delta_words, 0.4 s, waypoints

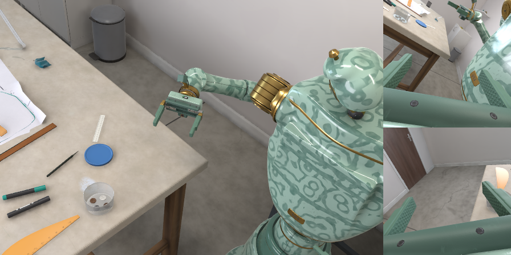R 25 922 916, -32 18 -93, -95 1 32, 110. L 382 1009 514, -61 7 79, 72 -38 58, 110. Camera 1191, 6 71 70, 100 -9 0

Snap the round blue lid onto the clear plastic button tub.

R left 109 down 90 away 74 tipaway 11 cw 12 tipright 6 L right 0
